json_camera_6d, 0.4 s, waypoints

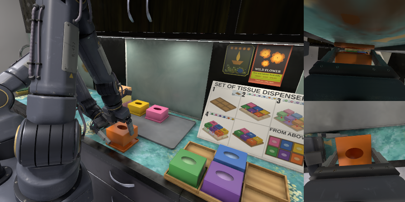R -134 124 738, 13 81 58, 84 22 -50, 100. L -163 163 775, 73 63 -28, 55 -28 79, 103. Base. Camera 462, 3 -93 -36
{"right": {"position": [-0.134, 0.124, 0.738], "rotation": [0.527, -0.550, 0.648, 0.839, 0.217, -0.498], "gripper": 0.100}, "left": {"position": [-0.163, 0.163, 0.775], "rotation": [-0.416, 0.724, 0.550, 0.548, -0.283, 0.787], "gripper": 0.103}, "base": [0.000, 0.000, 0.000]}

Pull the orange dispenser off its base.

{"right": {"position": [-0.096, 0.110, 0.708], "rotation": [0.527, -0.550, 0.648, 0.839, 0.217, -0.498], "gripper": 0.086}, "left": {"position": [-0.187, 0.123, 0.790], "rotation": [-0.418, 0.661, 0.623, 0.593, -0.321, 0.739], "gripper": 0.110}, "base": [0.000, 0.000, 0.000]}
